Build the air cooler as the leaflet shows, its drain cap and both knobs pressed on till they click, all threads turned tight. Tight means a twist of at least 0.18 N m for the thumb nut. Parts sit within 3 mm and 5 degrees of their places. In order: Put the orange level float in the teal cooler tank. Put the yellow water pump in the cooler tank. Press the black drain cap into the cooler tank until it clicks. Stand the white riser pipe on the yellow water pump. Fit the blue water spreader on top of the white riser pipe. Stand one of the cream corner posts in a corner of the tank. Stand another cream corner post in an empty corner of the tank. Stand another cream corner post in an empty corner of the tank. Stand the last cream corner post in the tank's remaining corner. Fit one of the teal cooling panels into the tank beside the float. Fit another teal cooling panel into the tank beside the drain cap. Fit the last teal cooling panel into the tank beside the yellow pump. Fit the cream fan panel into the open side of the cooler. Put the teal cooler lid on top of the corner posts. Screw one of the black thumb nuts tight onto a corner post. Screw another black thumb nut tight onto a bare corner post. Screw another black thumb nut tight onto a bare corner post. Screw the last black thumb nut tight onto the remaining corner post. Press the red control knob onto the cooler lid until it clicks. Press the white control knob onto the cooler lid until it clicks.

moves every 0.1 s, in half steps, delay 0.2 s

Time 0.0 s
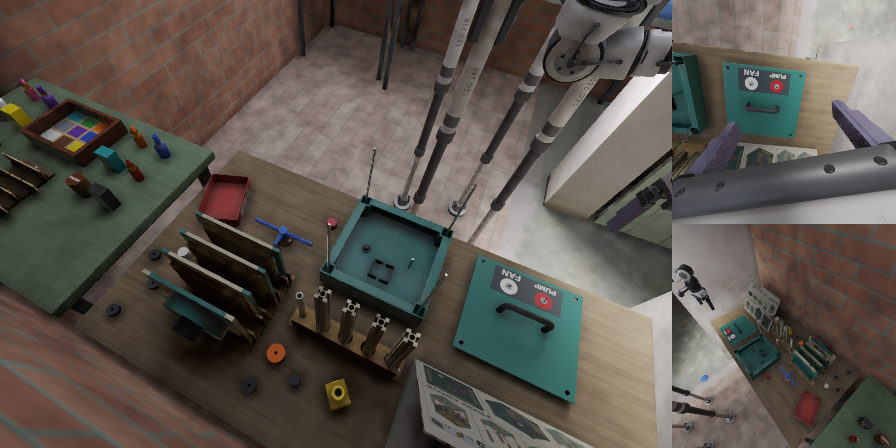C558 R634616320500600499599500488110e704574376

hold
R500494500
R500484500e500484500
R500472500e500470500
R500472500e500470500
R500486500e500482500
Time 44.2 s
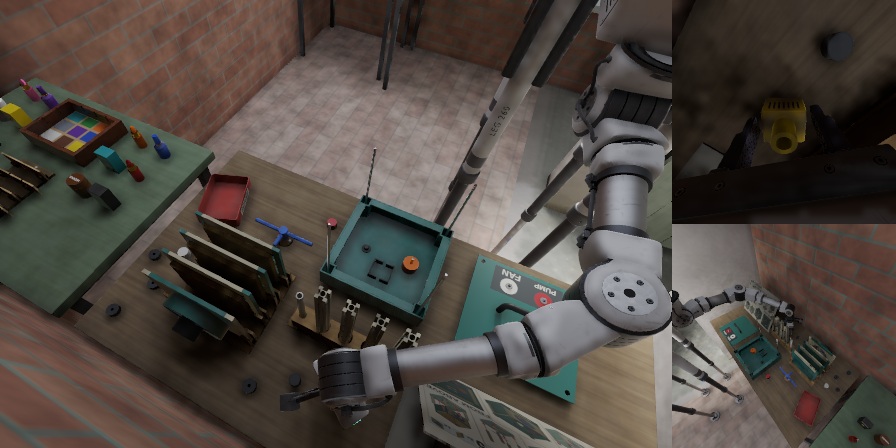C558 R504682265500600499452500588062e590600283

R499440499
R500452500
R500470500
hold
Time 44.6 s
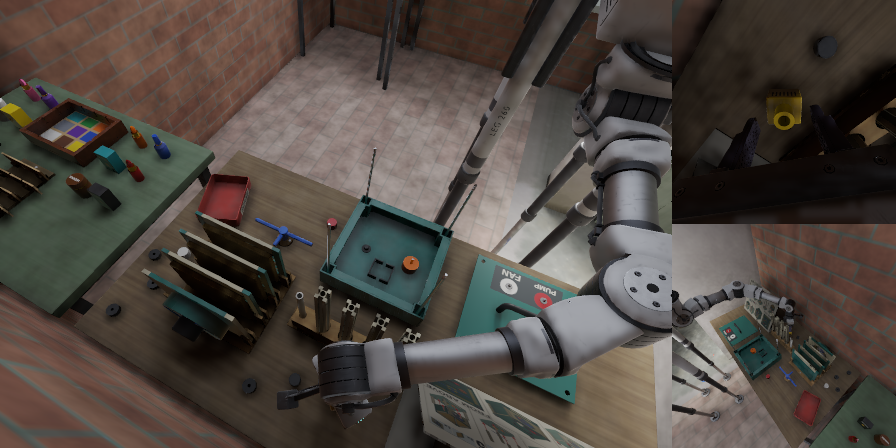C558 R504671265500600499452501588062e592594282

hold
hold
hold
hold
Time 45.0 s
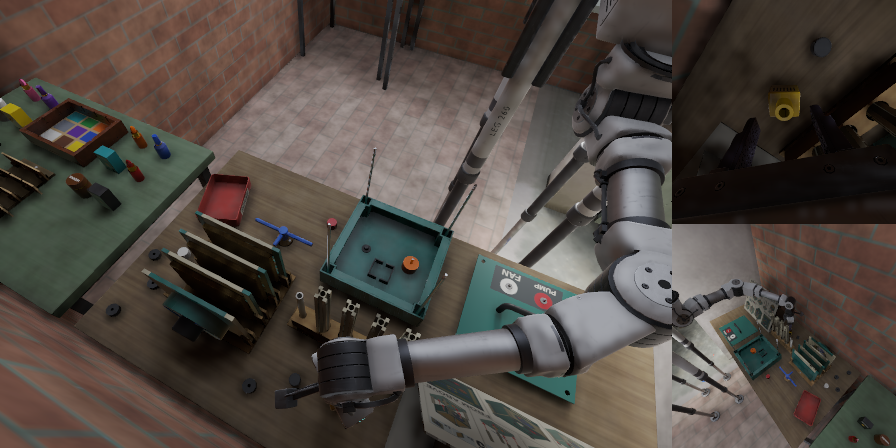C558 R504668265500600499452500588062e592593282

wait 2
R500518500
R501536501500498500500
R501552501
R500554500
R500552500
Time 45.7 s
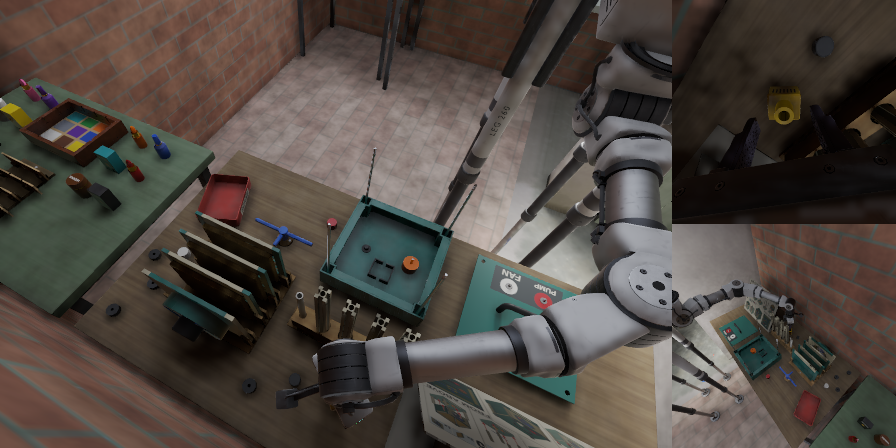C558 R504673265500600499451501587062e591597282

R500540500
R500524500
R500510500500498500473
hold
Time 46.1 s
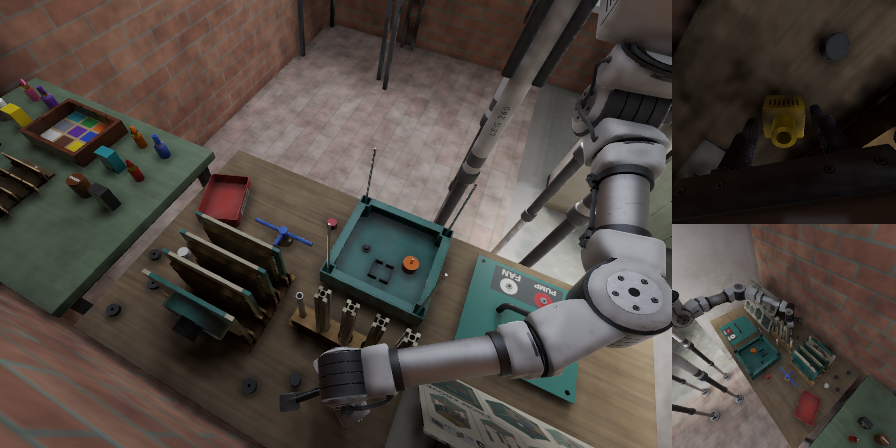C558 R504683265500600499451500587062e590601283

hold
hold
hold
hold
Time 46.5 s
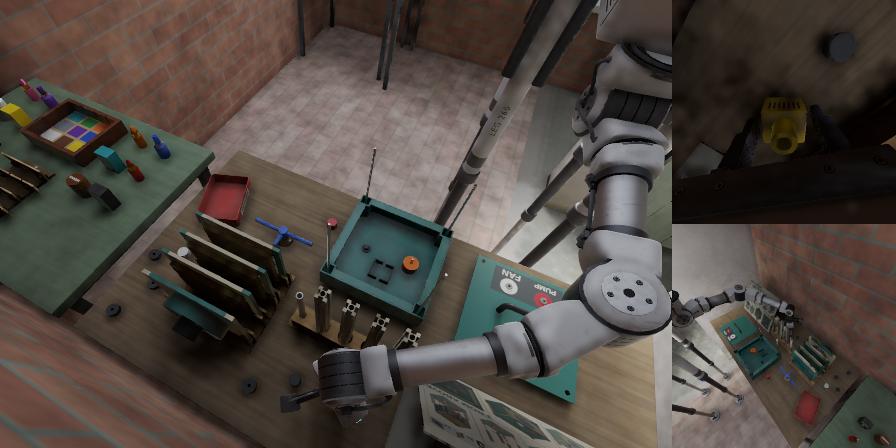C558 R504684265500600499450500587053e590602283

hold
hold
R500500500500500500511
hold
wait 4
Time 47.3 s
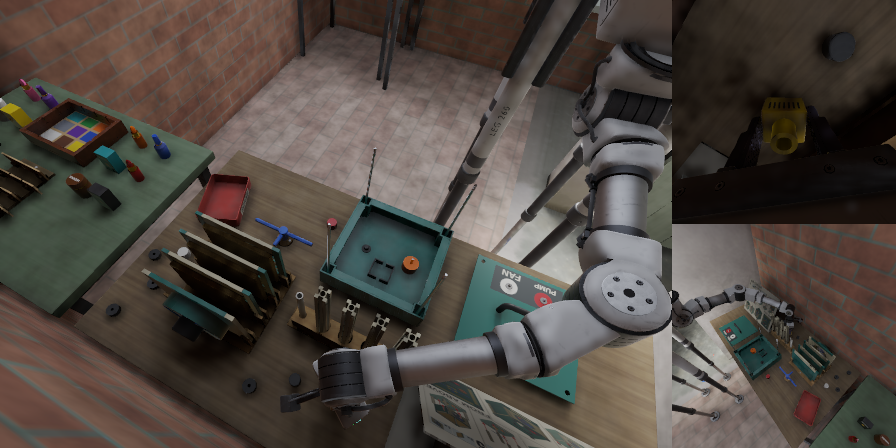C558 R504684265500600499450500587061e590602283

R500492500
R500478500
R500458500
R500442500
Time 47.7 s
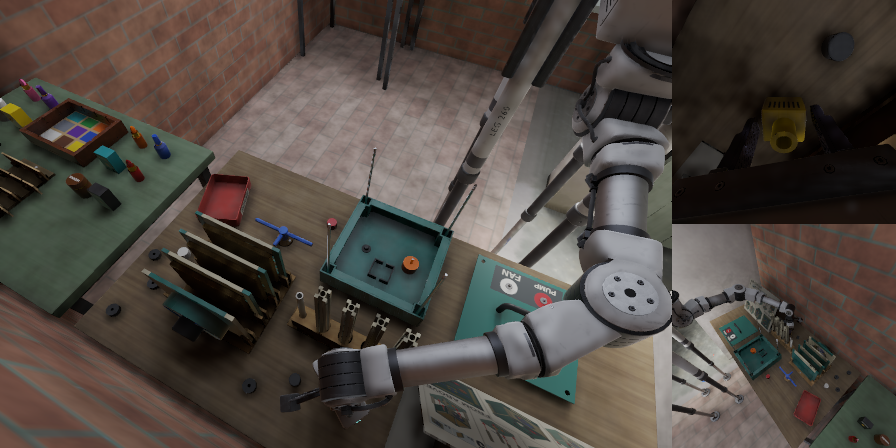C558 R504682265500600499450500587062e590601283

R499440499
R500452500
R500470500
R500486500
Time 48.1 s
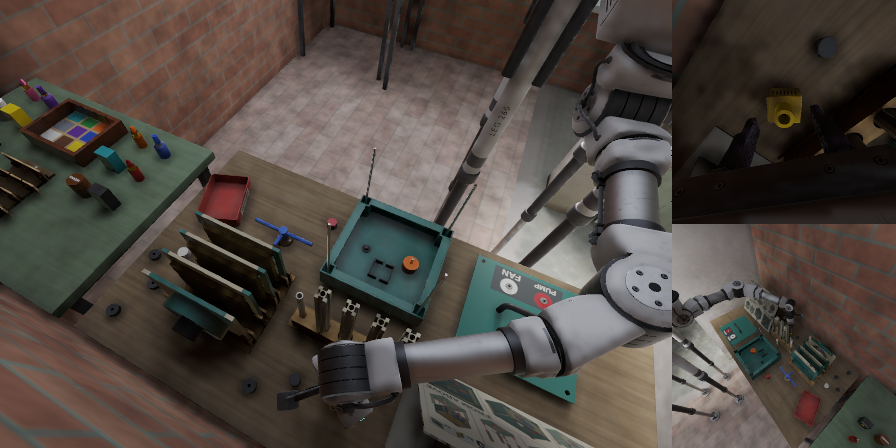C558 R504671265500600499450500587062e592594282

hold
hold
hold
R500518500
R500536500500502500500
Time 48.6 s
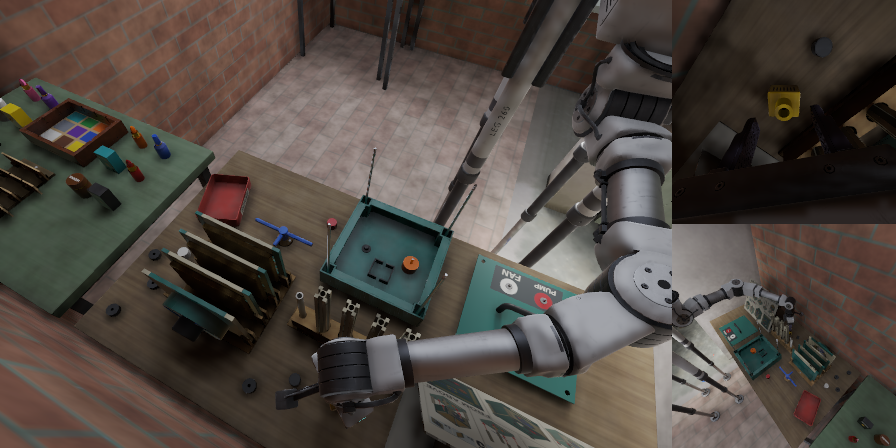C558 R504669265500600499450500587062e592594282

R500550500
R500554500
R501552501
R500540500
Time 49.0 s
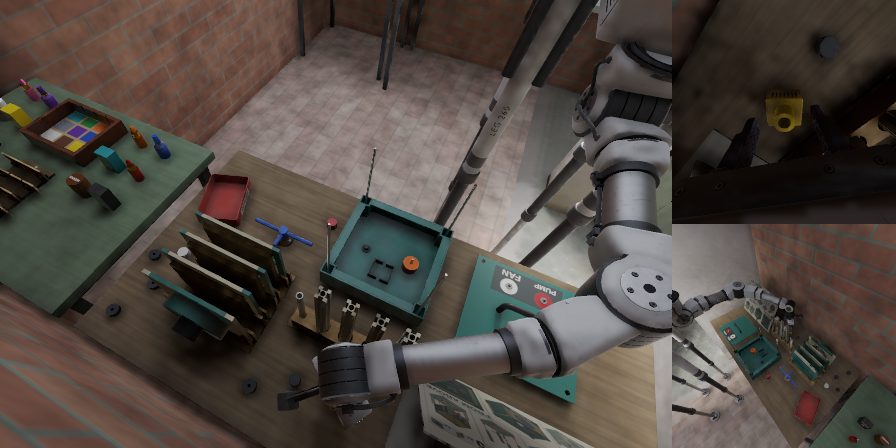C558 R504678265500600500451500587062e591598283

R500524500
R500510500500500500472
hold
hold
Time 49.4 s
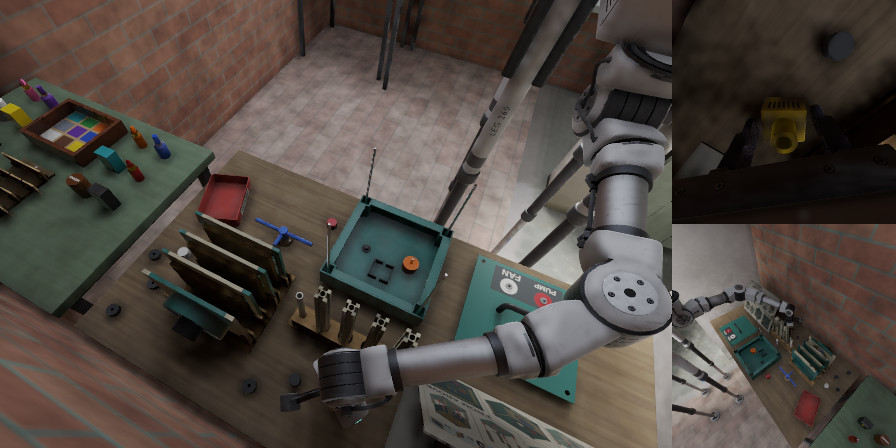C558 R504684265500600499451500587062e590601283

hold
hold
hold
R500500500500500500511
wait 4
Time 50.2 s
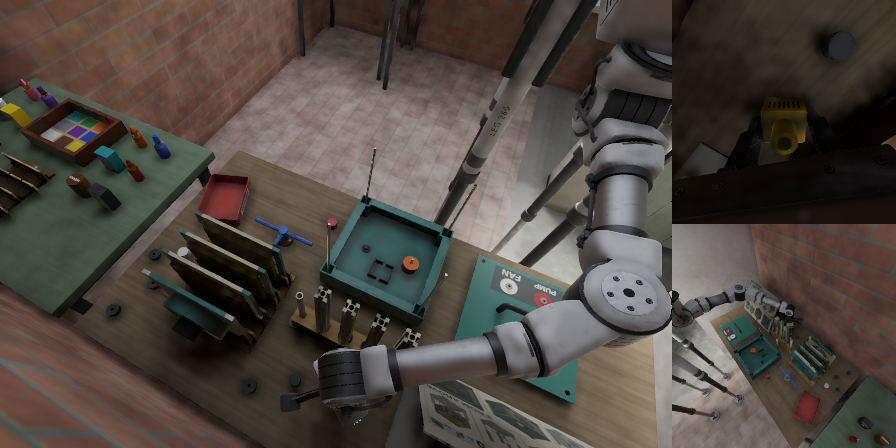C558 R504684265500600499451500587051e590602283

hold
R500492500
R500478500
R500458500
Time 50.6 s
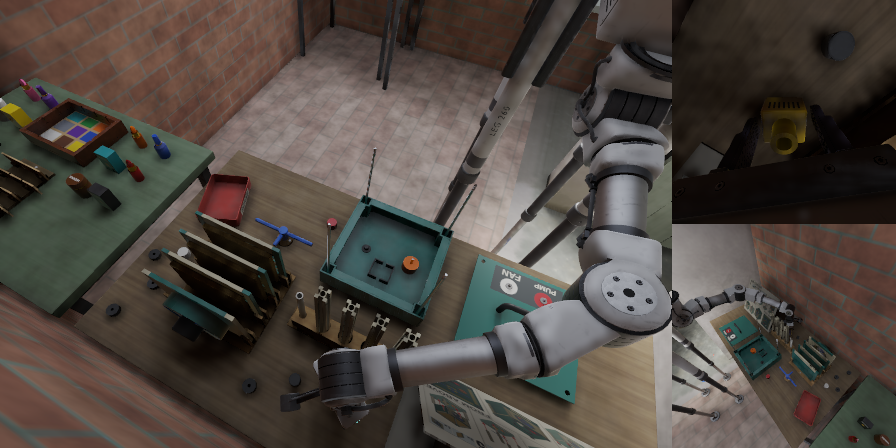C558 R504683265500600500451500587062e590601283

R500442500
R499440499
R500450500
R500470500
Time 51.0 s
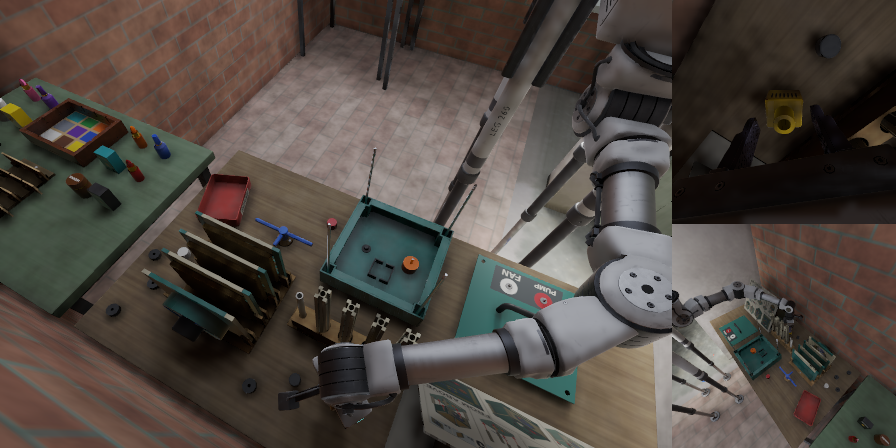C558 R504673265500600499451500587062e591596282

R500486500
hold
hold
hold
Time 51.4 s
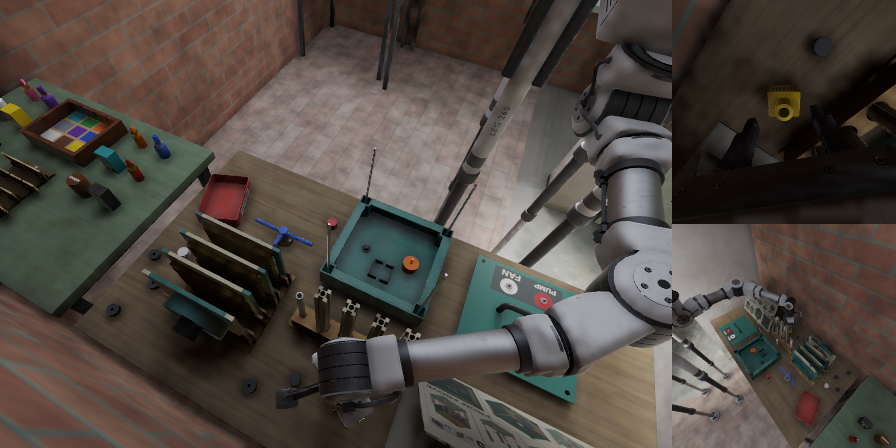C558 R504669265500600499451500587062e592593282

R500506500500506500500
R500512500500512500500
R499516499500518500500
R499518499500520500500
R499518499501520501500
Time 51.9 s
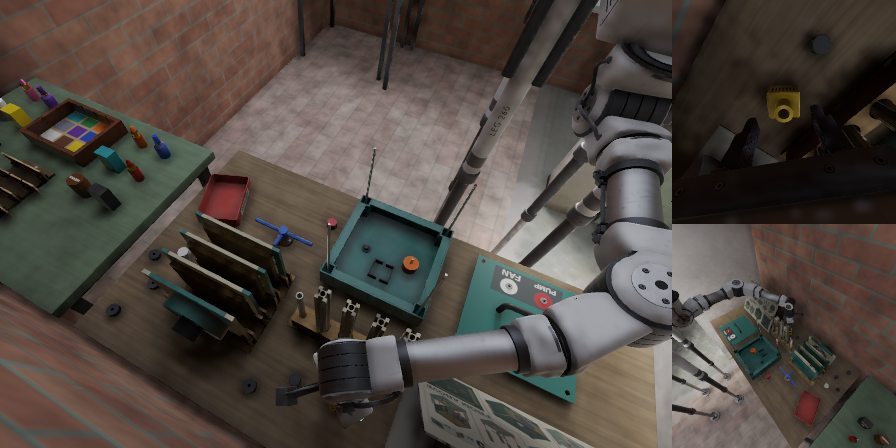C558 R504671265500600500458500591062e592595282

R500520500501520501500
R500530500500514500500
R499540501500508500500
R499542501500504500500
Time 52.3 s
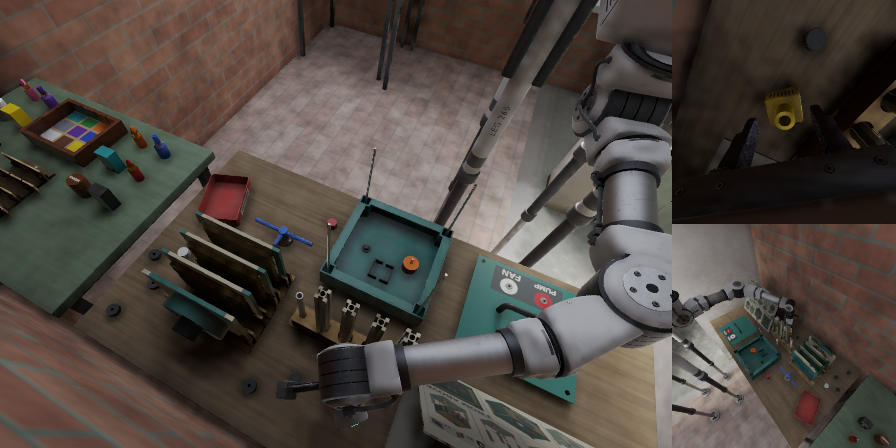C558 R504677265500600500471500596062e591597283

R500538500
R500526500
R500512500500500500479
hold
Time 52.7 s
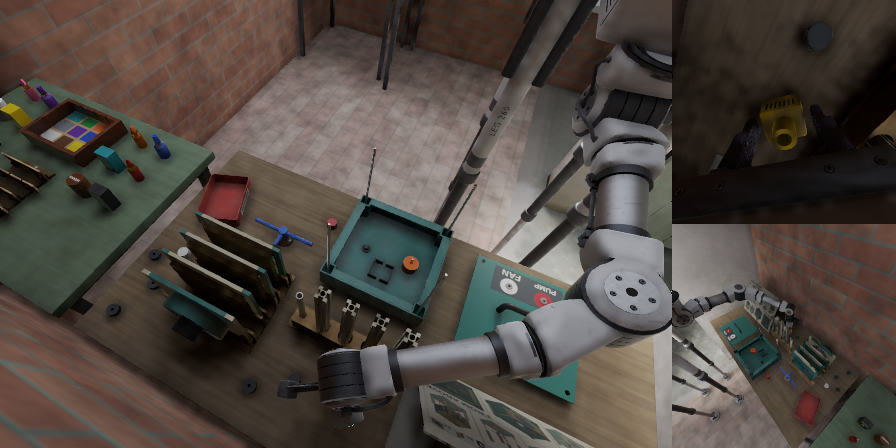C558 R504683265500600500472500596062e590601283

hold
hold
hold
R500500500500498500500
